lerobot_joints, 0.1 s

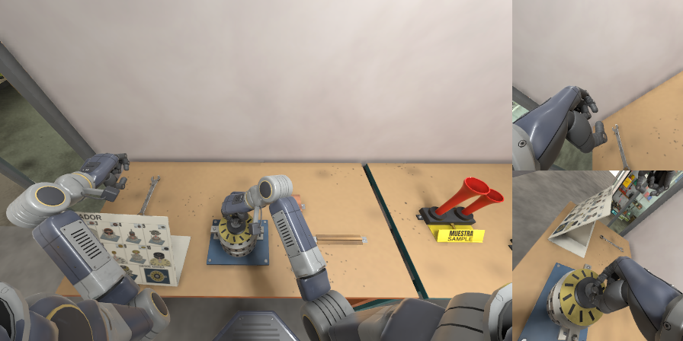R joints -40 20 18 88 24 -83 -52, 418 69 183, 0 1 -100, 24 97 1, 5, tips 14 32 124, 16 60 125, 7 44 63, -10 42 56, -21 40 51. L joints 31 17 11 110 35 -78 -35, 493 390 331, 41 0 -91, -91 0 -41, 9, tips 17 -30 106, 18 -64 108, 7 -44 74, -10 -40 66, -21 -39 60. Torso joints 803. Base. Head 0 50. Camera 110 1 810, 64 0 -77, 0 -100 0
{"right_j1.pos": -40.4, "right_j2.pos": 20.0, "right_j3.pos": 17.6, "right_j4.pos": 87.5, "right_j5.pos": 23.7, "right_j6.pos": -83.4, "right_j7.pos": -51.5, "right_grip.pos": 6, "right_thumb_x.pos": 14.2, "right_thumb_y.pos": 31.7, "right_thumb_z.pos": 124.0, "right_index_x.pos": 15.7, "right_index_y.pos": 59.8, "right_index_z.pos": 124.9, "right_middle_x.pos": 7.0, "right_middle_y.pos": 44.2, "right_middle_z.pos": 63.4, "right_ring_x.pos": -10.3, "right_ring_y.pos": 41.8, "right_ring_z.pos": 56.2, "right_little_x.pos": -21.5, "right_little_y.pos": 40.1, "right_little_z.pos": 51.4, "left_j1.pos": 31.4, "left_j2.pos": 17.1, "left_j3.pos": 11.3, "left_j4.pos": 109.8, "left_j5.pos": 35.1, "left_j6.pos": -77.9, "left_j7.pos": -35.5, "left_grip.pos": 10, "left_thumb_x.pos": 17.5, "left_thumb_y.pos": -29.8, "left_thumb_z.pos": 106.3, "left_index_x.pos": 17.9, "left_index_y.pos": -64.2, "left_index_z.pos": 108.2, "left_middle_x.pos": 6.5, "left_middle_y.pos": -43.9, "left_middle_z.pos": 74.2, "left_ring_x.pos": -9.7, "left_ring_y.pos": -40.2, "left_ring_z.pos": 66.3, "left_little_x.pos": -21.2, "left_little_y.pos": -39.4, "left_little_z.pos": 59.6, "t1.pos": 803.2, "forward.pos": 0.0, "left.pos": 0.0, "turn_left.pos": 0.0, "pan.pos": 0.1, "tilt.pos": 49.9}

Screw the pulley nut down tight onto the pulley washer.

{"right_j1.pos": -40.5, "right_j2.pos": 20.1, "right_j3.pos": 17.5, "right_j4.pos": 87.6, "right_j5.pos": 23.6, "right_j6.pos": -83.5, "right_j7.pos": -51.4, "right_grip.pos": 0, "right_thumb_x.pos": 22.6, "right_thumb_y.pos": 72.8, "right_thumb_z.pos": 101.9, "right_index_x.pos": 23.6, "right_index_y.pos": 23.9, "right_index_z.pos": 103.0, "right_middle_x.pos": 6.9, "right_middle_y.pos": 45.2, "right_middle_z.pos": 62.5, "right_ring_x.pos": -10.2, "right_ring_y.pos": 43.7, "right_ring_z.pos": 55.4, "right_little_x.pos": -21.4, "right_little_y.pos": 41.1, "right_little_z.pos": 51.5, "left_j1.pos": 31.4, "left_j2.pos": 17.1, "left_j3.pos": 11.3, "left_j4.pos": 109.8, "left_j5.pos": 35.1, "left_j6.pos": -77.9, "left_j7.pos": -35.5, "left_grip.pos": 10, "left_thumb_x.pos": 17.4, "left_thumb_y.pos": -29.6, "left_thumb_z.pos": 106.4, "left_index_x.pos": 17.9, "left_index_y.pos": -64.3, "left_index_z.pos": 108.1, "left_middle_x.pos": 6.5, "left_middle_y.pos": -43.9, "left_middle_z.pos": 74.3, "left_ring_x.pos": -10.4, "left_ring_y.pos": -40.3, "left_ring_z.pos": 66.2, "left_little_x.pos": -20.8, "left_little_y.pos": -39.9, "left_little_z.pos": 59.6, "t1.pos": 803.3, "forward.pos": 0.0, "left.pos": 0.0, "turn_left.pos": 0.0, "pan.pos": 0.1, "tilt.pos": 49.9}
